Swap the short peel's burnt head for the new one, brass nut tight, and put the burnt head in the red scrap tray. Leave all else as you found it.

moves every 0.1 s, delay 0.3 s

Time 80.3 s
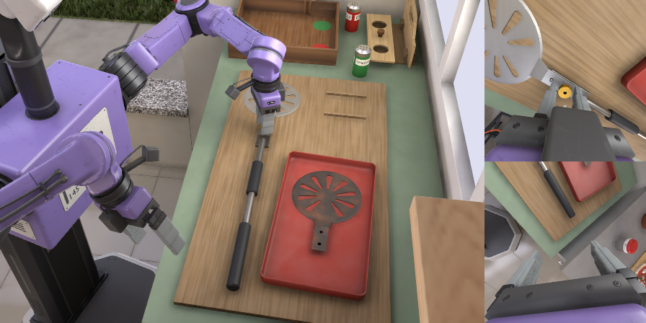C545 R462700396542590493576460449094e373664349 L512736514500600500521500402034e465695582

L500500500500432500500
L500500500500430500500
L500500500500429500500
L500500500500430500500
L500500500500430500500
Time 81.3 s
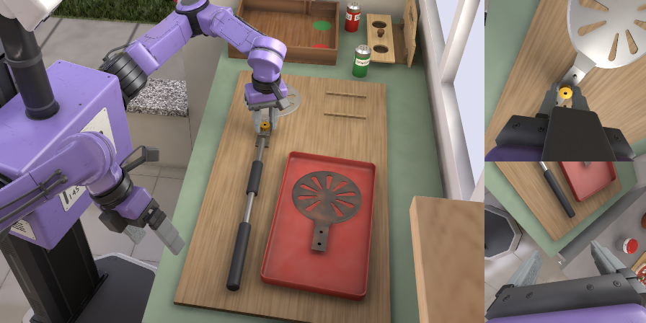C545 R462700396542590493576460449094e373664349 L512736513500600500593500536031e466695582

L500500500500430500500
L500500500500430500500
L500500500501430500500
L500500500501429500500
L500500500501429500500
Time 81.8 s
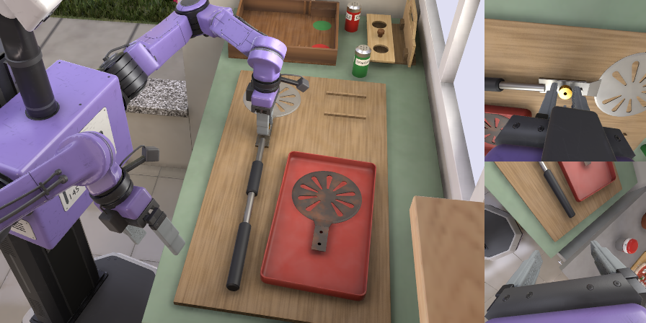C545 R462700396542590493576460449094e373664349 L512736514500600500516500599031e466696582

L500500500500429500500
L499500500500430500500
L499500500500430500500
L500499500500430500500
L500500500500430500500
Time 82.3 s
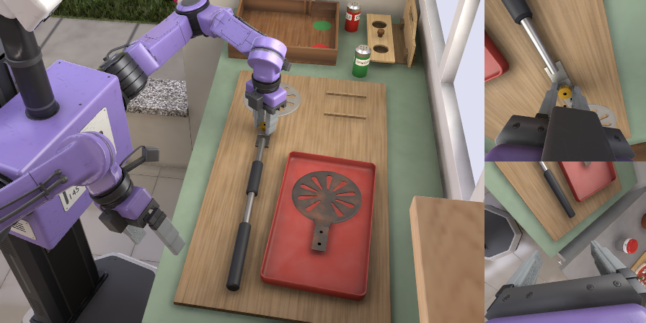C545 R462700396542590493576460449094e373664349 L512736514500600500423500564031e466696582

L500500500500430500500
L500500500500431500500
L500500500500438500500
L500500500500449500500
L500500500500468500500
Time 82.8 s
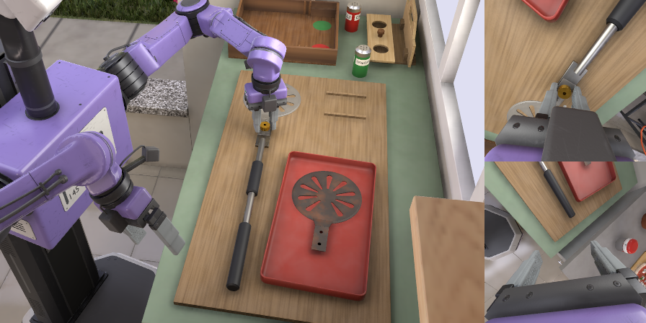C545 R462700396542590493576460449094e373664349 L512736514500600500406500466031e466696582

L500500500500484500500
hold
hold
hold
L500499500500515500469
